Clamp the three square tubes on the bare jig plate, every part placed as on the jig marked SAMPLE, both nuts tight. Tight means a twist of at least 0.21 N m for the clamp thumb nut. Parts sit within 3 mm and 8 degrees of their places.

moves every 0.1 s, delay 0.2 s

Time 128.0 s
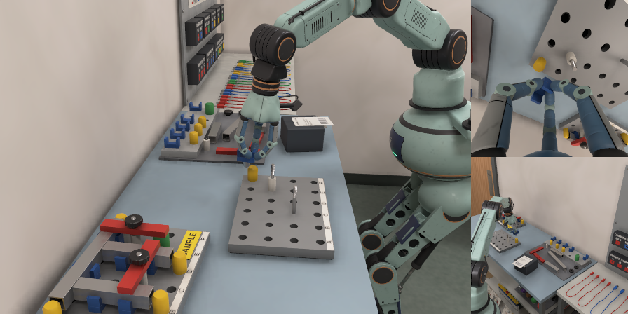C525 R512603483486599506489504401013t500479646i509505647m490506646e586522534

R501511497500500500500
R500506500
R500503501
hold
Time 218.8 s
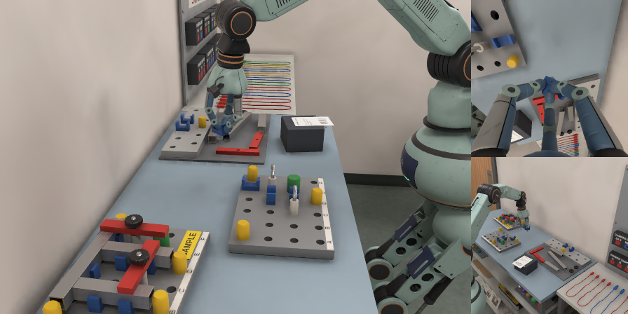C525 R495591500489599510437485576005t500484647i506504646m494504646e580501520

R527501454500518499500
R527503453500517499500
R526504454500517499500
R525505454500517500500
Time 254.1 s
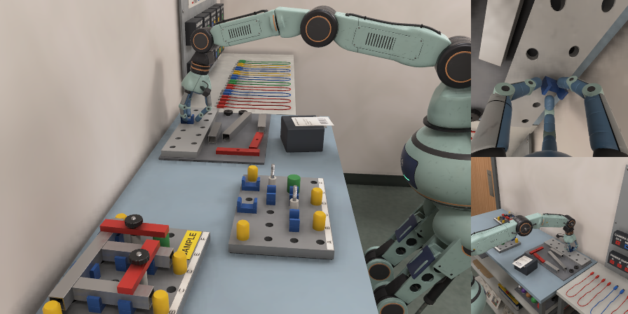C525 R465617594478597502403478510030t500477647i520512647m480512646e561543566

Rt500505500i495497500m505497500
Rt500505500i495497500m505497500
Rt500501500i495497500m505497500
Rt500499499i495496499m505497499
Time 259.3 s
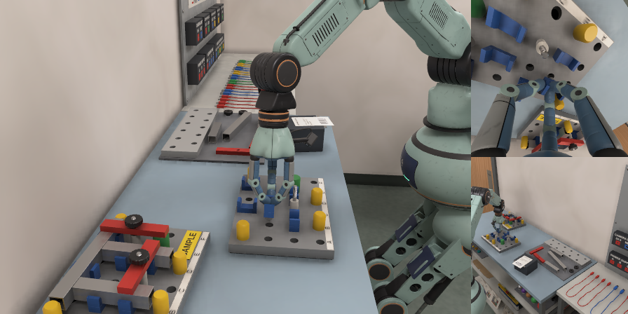C525 R518611445498599483490483402005t500483647i506504647m494504646e582509501

hold
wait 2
R500501499
R500503498501501499500
R500504499
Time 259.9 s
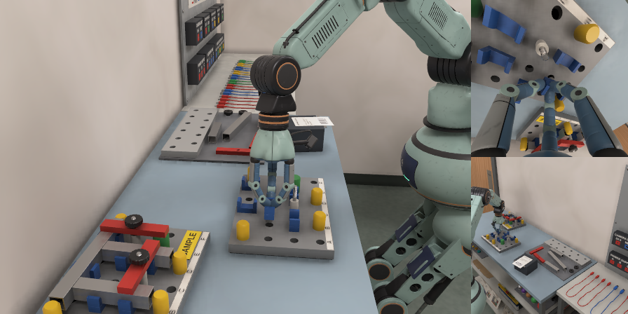C525 R519612445498599483490483402005t500483647i506504647m494504646e582509501

R500505500500501499500
R500506500
R500506500
R500507500
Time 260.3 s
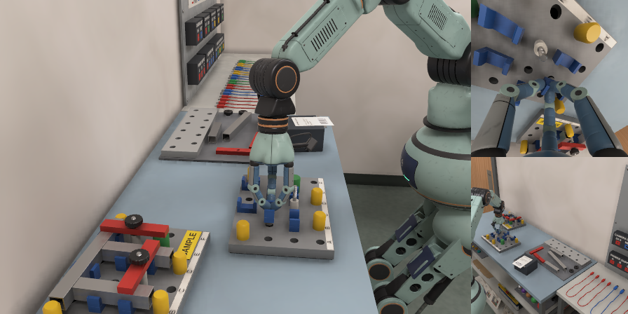C525 R519613444499599484488484402005t500483647i506504647m494504646e581510500

R500508500
R500506500
R500504500
hold
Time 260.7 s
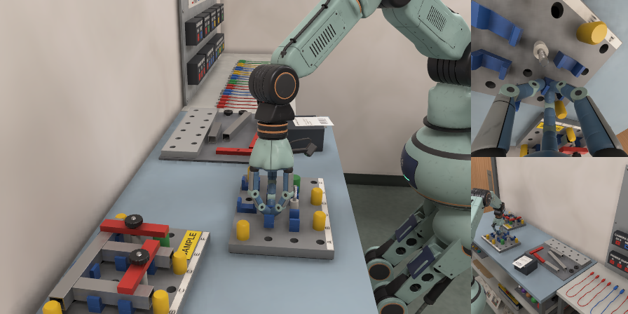C525 R519616444499599483488483402005t500483647i506504647m494504646e580512499

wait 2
Rt500504498i495497497m504498497
Rt500501499i502501499m498501499
Rt500498500i509505500m491505500
Rt500497500i511506500m489506501
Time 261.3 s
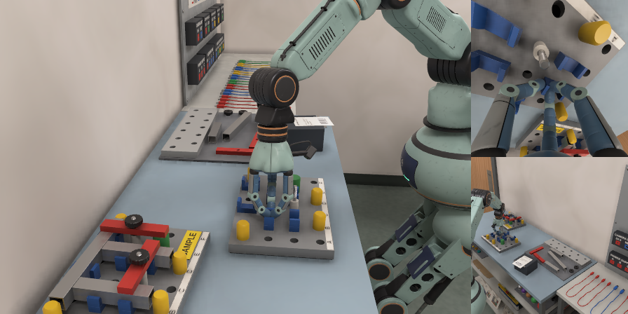C525 R519617444499599483488483402005t500483647i506504647m493504646e580512499

Rt500497500i511506500
Ri506503500
Rm498501500
hold
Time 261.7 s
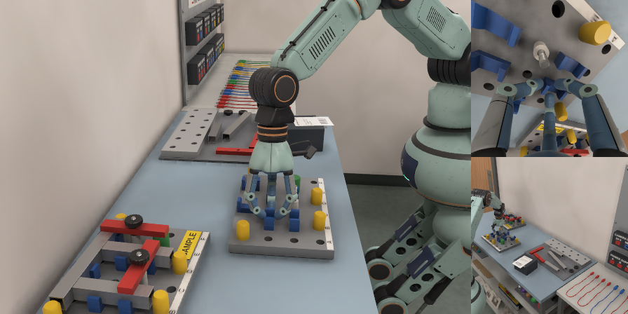C525 R519617444499599483488483402022t500480647i516509646m484509647e580512499

R500499500
R500495500
R500488501
R500481502
R499476509500503499500
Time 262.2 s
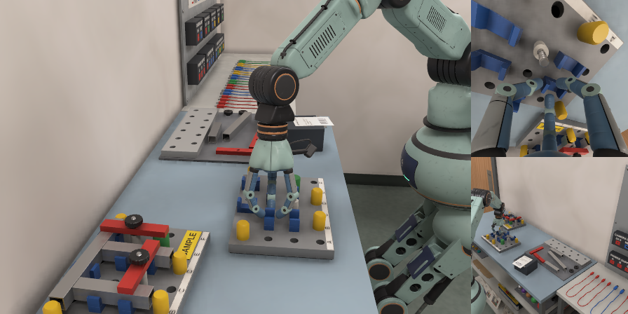C525 R519616444499599483488483402026t500479647i518510646m482510647e580512499

R498474521501507499500
R496475535501512498500
R495479546502516497500
R494485552502518497500
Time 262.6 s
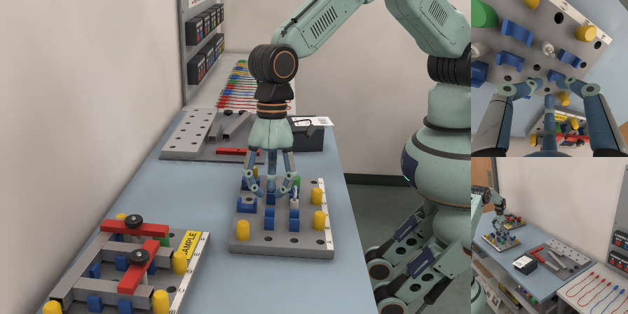C525 R518606451499599484481484403026t500479647i518510646m482510647e583506503

R493488553502518497500
R493491553502518497500
R493493554502519498500
R494495553502519498500
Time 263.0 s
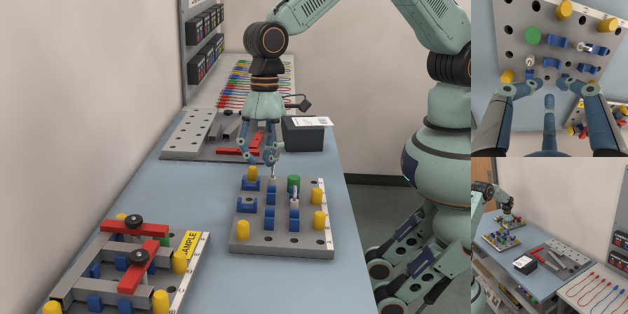C525 R515599473499599486455487412026t500479647i518510646m482510647e585498515

R494496553502518498500
R493498553502518498500
R493499555502519498500
R494500555503519498500
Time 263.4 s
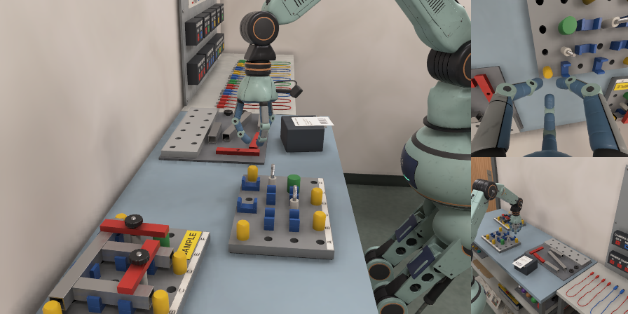C525 R513597497498599488432490427026t500479647i518510646m482510647e587493525

R493500555503519498500
R493501554502519498500
R493503554502519498500
R493504555502519499500
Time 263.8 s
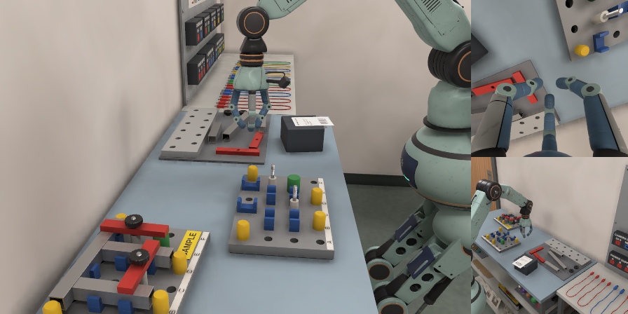C525 R510597518499600491416494447026t500479647i518510646m482510647e586492534

R494504553502519499500
R494505553502519499500
R494507554503519499500
R493509555503519499500
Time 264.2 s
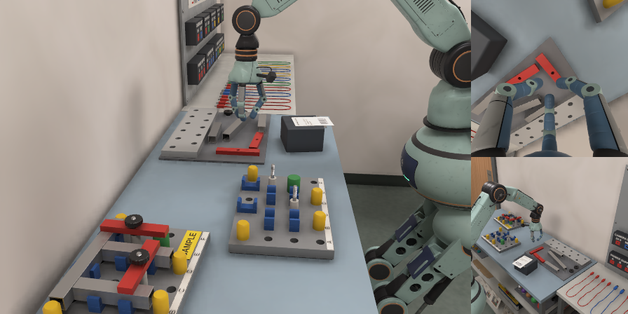C525 R507598544499600494403497476026t500479647i518510646m482510647e585493543

R493510554502519500500
R493512553502519500500
R494514552502518500500
R494517548502516500500
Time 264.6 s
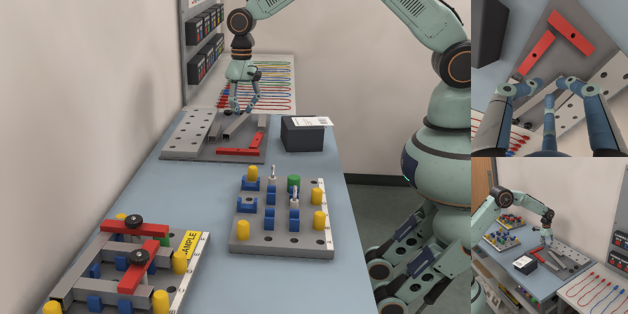C525 R505602568498600497400499505026t500479647i518510646m482510647e581498552

R495519541502514500500
R496520531502511500500
R497519519501507500500
R499516511501504500500
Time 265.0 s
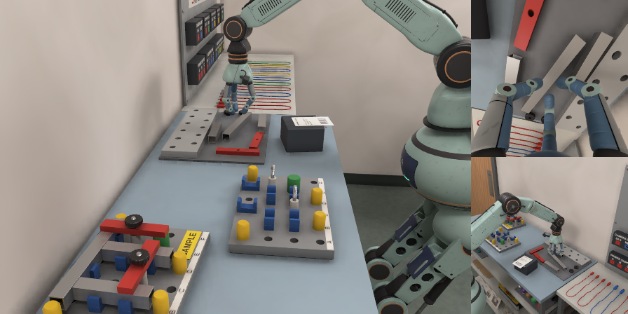C525 R502610588499600499404499528026t500479647i518510646m482510647e576506562

R500511504
R500506501
hold
R500501500
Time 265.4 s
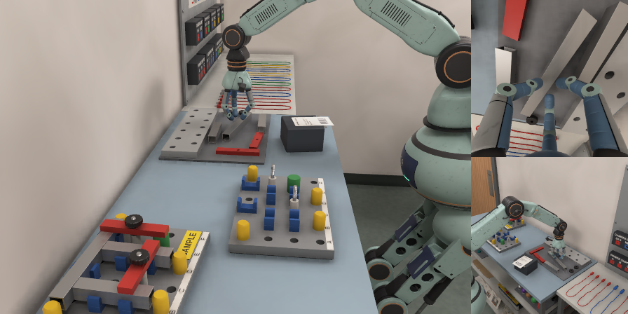C525 R502616592499600500406499533026t500479647i518510646m482510647e574511565

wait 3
R499503500t500489500i509505500m491505500
R499506500
R499506500
R500504500
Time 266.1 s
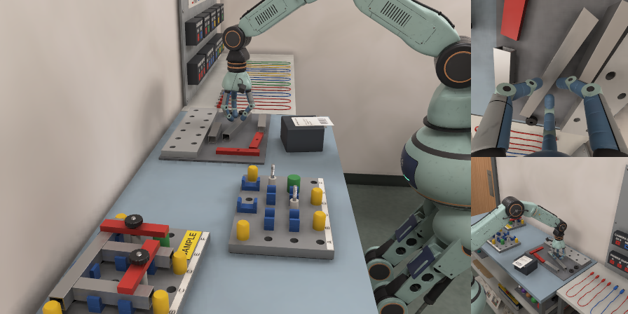C525 R502617592499600500406499533030t500477647i520511646m480511647e573512565

R500503500
R500503500
R500505500
R500507500
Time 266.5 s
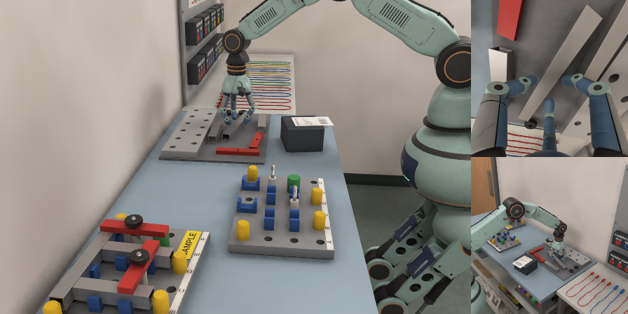C525 R502619592499600500405499533046t500468647i527515646m473515647e573513565

R500506500
R500504500
hold
hold
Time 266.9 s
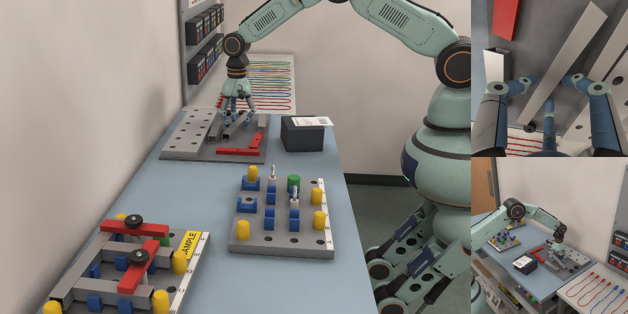C525 R502621592499600500405499533047t500468647i527515646m473515647e572514565

hold
Rt500505500i496498500m505497500
hold
Rt500505500i496498500m505497500
Rt500505500i496498500m505497500
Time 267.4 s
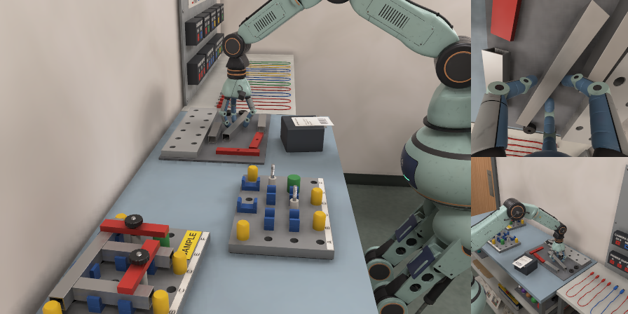C525 R502622592499600500405499533042t500471647i525514646m475514647e572514565

Rt500501500i496498500m505497500
Ri496498500m501500499
Ri496497500
Ri496497500
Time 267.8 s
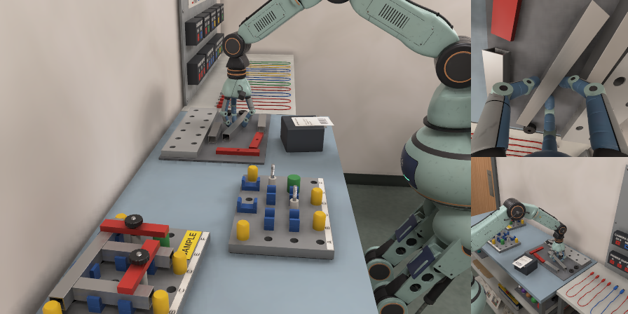C525 R502622592499600500405499533034t500474647i522513647m480512647e572514565

Ri496497500
Ri495496500
Ri495496499m499500500
Ri494495499
Ri494495499
Ri494495499
Ri493494498
Ri493494498
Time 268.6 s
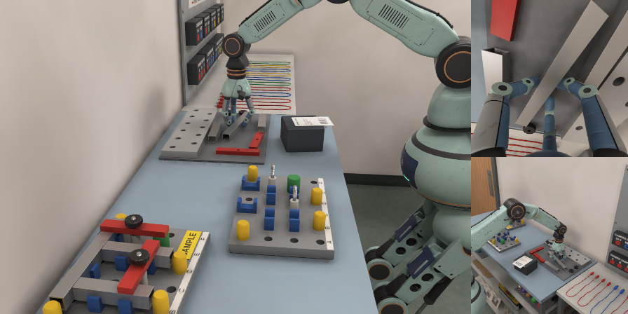C525 R502622592499600500406499533031t500473647i515511648m479513646e572514565

Ri493493498
Ri493493498
Ri493493498
hold
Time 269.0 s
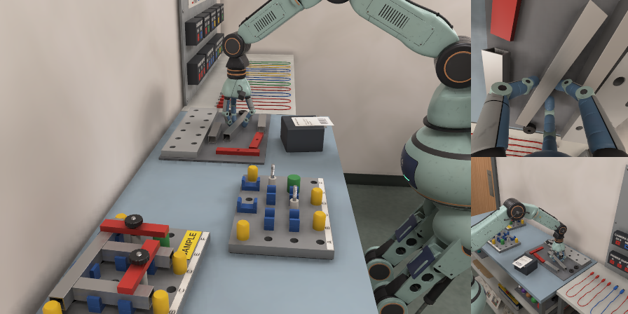C525 R502622592499600500406499533029t500472647i511510649m479513646e572514565

Rt500506498i492492494m505497498
Rt500511496i487489491m510494496
Rt500514495i484487488m513492494
R500500500i487487490m509494496
R500499500i490488492m504496498
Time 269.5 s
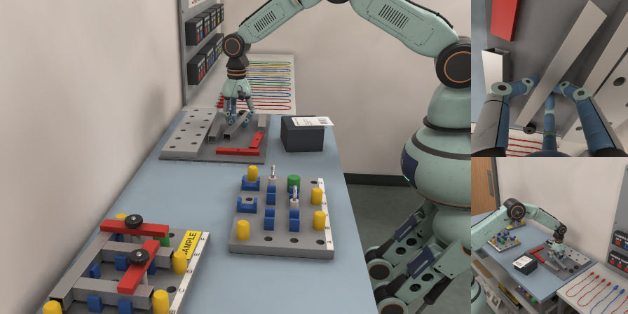C525 R502622592499600500405499533023t500472647i507509647m483510645e572514565

R500496500i492488493m501496499
R500493500i493487493
R500488499
R500485494i496487494
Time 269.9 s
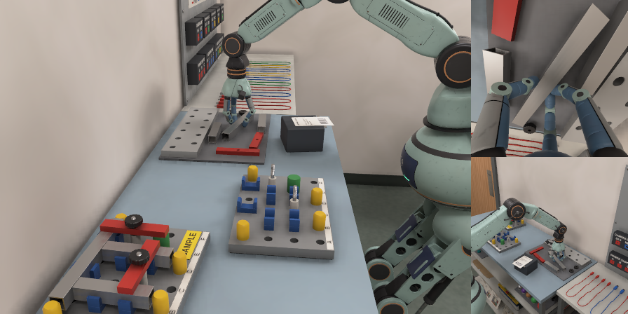C525 R502621592499600500405499533018t500472647i502508645m488508643e572514565

R500482488
R501481480500499500500i497486495
R501482472500498500500
R501483462
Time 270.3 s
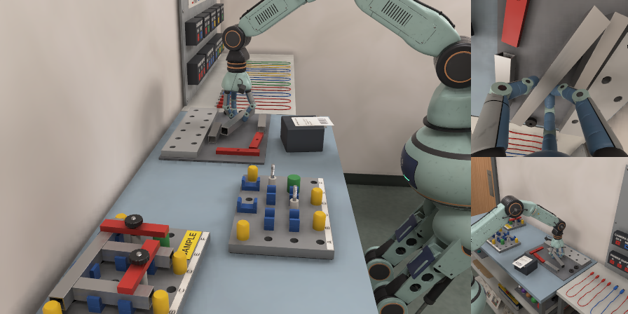C525 R502616590499600500405499533018t500472647i502508645m487508643e574511563

R501484453499498499500i497485494m501496499
R502485448499497499500
R502488448500497499500
R502489448500497499500t500515494m500497499
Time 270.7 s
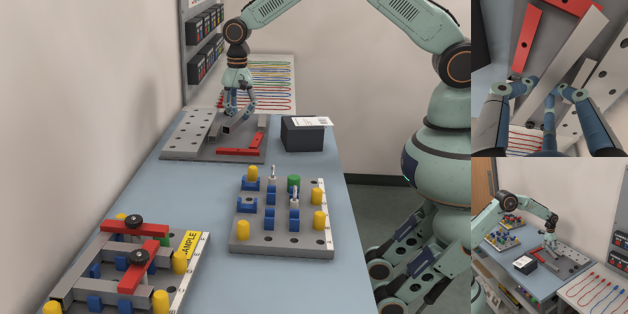C525 R502608571499600500404499529018t500472647i503507645m488507643e577504555

R502491448499497499500i498485495
R502492448
R502493447499498499500
R502493447500497499500m499497500
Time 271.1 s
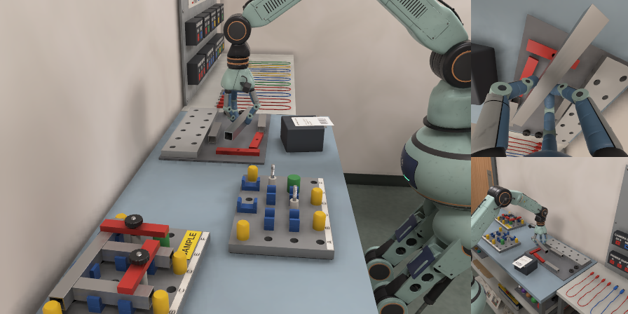C525 R503604548500600500403500525018t500472647i503507645m487507643e579500545

R502494447500497500500
R502495447499497500500
R502495446499497499500
R501496447499497499500
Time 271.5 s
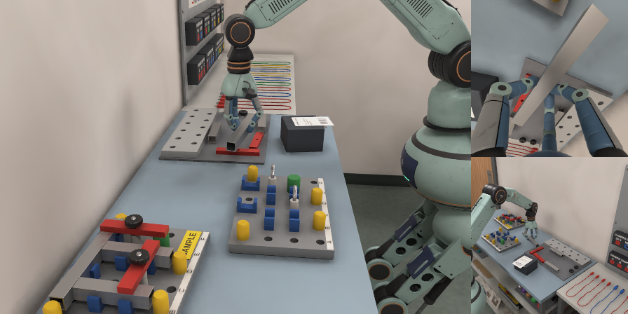C525 R504602525500600500402500522018t500472647i503507645m487507643e580499535

R502497447499497499500
R502498446499497500500
R502498448500498500500
R502499447500497499500m498496500
